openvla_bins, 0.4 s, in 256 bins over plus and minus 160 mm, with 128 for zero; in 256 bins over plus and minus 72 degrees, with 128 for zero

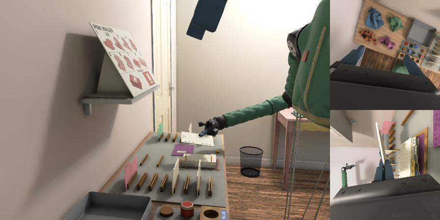R 195 141 1438, -62 31 -72, -13 86 49, 4. L 38 -90 273, -35 91 21, 5 -20 98, 110. Base. Camera 573, -1 -98 -21

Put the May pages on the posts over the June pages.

135 153 98 117 143 119 0 128 128 128 128 128 128 255 128 128 128
